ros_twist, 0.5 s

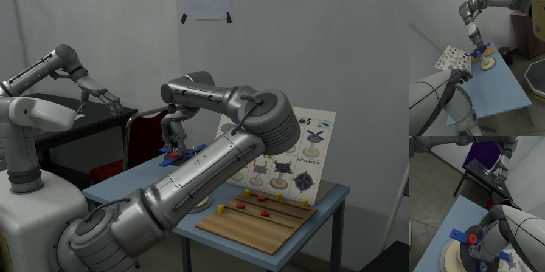R 510 33 194, 1 -1 -100, 11 99 -1, 18, tips 15 27 134, 16 74 136, 7 47 80, -11 43 71. L 511 447 235, 0 0 -100, -36 93 0, 104, tips 6 35 118, 25 -136 118, 7 -137 118, -12 -138 114. Base. Camera -252 -830 611, 68 66 -31, 68 -73 -5

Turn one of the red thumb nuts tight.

right_twist: {linear: {x: -0.002, y: 0.000, z: -0.005}, angular: {x: 0.00, y: 0.01, z: 1.97}}
right_gripper: {position: 0.014}
right_thumb: {thumb_x: 0.000, thumb_y: 0.006, thumb_z: 0.000}
right_index: {index_x: 0.000, index_y: -0.007, index_z: 0.000}
right_middle: {middle_x: 0.000, middle_y: 0.000, middle_z: 0.000}
right_ring: {ring_x: 0.000, ring_y: 0.000, ring_z: 0.000}
left_twist: {linear: {x: -0.001, y: 0.001, z: 0.000}, angular: {x: 0.00, y: 0.00, z: 0.00}}
left_gripper: {position: 0.104}
left_thumb: {thumb_x: 0.000, thumb_y: 0.000, thumb_z: 0.000}
left_index: {index_x: 0.000, index_y: 0.000, index_z: 0.000}
left_middle: {middle_x: 0.000, middle_y: 0.000, middle_z: 0.000}
left_ring: {ring_x: 0.000, ring_y: 0.000, ring_z: 0.000}
cmd_vel: {linear: {x: 0.000, y: 0.000}, angular: {z: 0.000}}
